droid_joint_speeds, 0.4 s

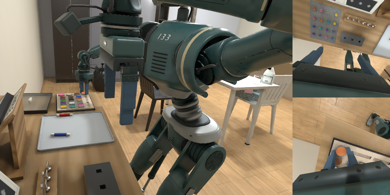R joints 81 98 -106 100 -93 65 -31, 298 -547 30, 0 1 -100, -54 84 1, 32. L joints -20 112 42 122 118 -95 45, 333 316 309, 0 0 -100, 0 -100 0, 110. Torso joints 371. Base. Camera 428 661 455, -38 -86 -34, -92 37 9

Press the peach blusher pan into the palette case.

[-0.06, -0.07, -0.06, -0.08, 0.02, -0.12, -0.01, 0.78, -0.01, 0.03, 0.01, -0.01, 0.01, 0.01, 0.01, 0.00, -0.001, 0.000, 0.000, 0.000]
